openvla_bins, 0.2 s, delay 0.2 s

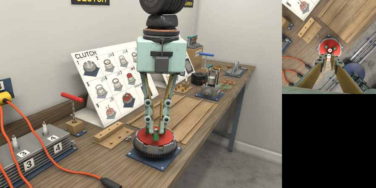R 44 86 643, -2 93 36, 100 2 1, 16. Camera 1250, 2 -93 -36

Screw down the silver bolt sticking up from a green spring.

128 128 128 128 128 128 0
